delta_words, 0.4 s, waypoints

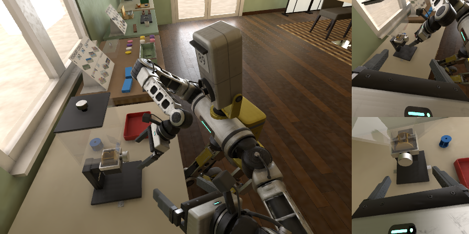R -168 535 399, -77 63 -15, -21 -3 98, 110. L -14 396 189, -59 42 69, 80 42 43, 110. Base. Camera 700, -4 68 73, 100 7 0

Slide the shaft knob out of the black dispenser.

R left 11 up 1 near 2 tipnear 3 cw 5 tipleft 6 B500500500
